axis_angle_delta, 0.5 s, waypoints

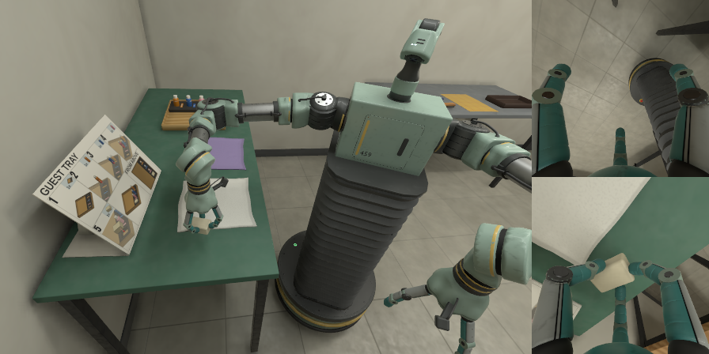R 429 -467 95, 0 0 -100, 78 63 0, 39, tips 0 -32 146, 19 11 145, -24 14 146. L 524 133 169, 0 0 -100, 0 -100 0, 142, tips 0 82 147, 71 -41 147, -71 -41 147. Base. Camera 865 -167 715, -75 -20 -64, -32 95 7

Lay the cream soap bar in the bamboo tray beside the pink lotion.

right position: -0.3 -0.4 0.0; rotation: 0.72 -0.69 0.08 0.3; gripper: 2.4; thumb: 0.0 1.5 -0.5; index: -1.4 -0.6 -0.6; middle: 1.8 -1.6 -1.0
left position: -0.3 -0.4 0.2; rotation: 0.79 -0.62 -0.03 0.3
base: -4.7 -3.9 -9.4
